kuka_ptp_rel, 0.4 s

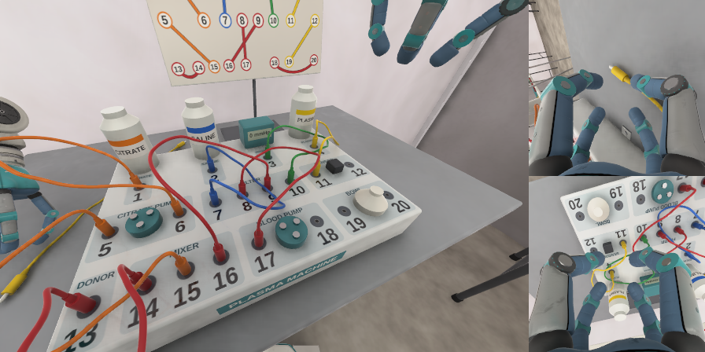R joints 83 56 -63 118 -83 89 -154, 389 -155 1058, 3 10 -99, 59 80 9, 40, tips 0 -26 123, 26 0 123, 0 27 123, -26 0 123. L joints 64 64 -106 75 -50 84 73, 299 408 812, -69 -28 -66, 17 83 -53, 43, tips 0 28 123, 29 0 123, 0 -28 123, -29 0 123. Torso joints 476. Base. Head 0 41. Camera 161 0 1077, 75 0 -66, 0 -100 0

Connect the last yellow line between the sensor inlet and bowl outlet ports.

R: GRIP(39.9)
L: PTP_REL {A1 0.32, A2 0.09, A3 -0.48, A4 2.28, A5 -1.70, A6 -1.05, A7 -0.04}
L: GRIP(37.7)
L: SET_thumb({thumb_x 0.0, thumb_y -4.1, thumb_z 0.0})
L: SET_index({index_x -5.1, index_y 0.0, index_z 0.1})
L: SET_middle({middle_x 0.0, middle_y 5.1, middle_z 0.1})
L: SET_ring({ring_x 4.1, ring_y 0.0, ring_z 0.1})
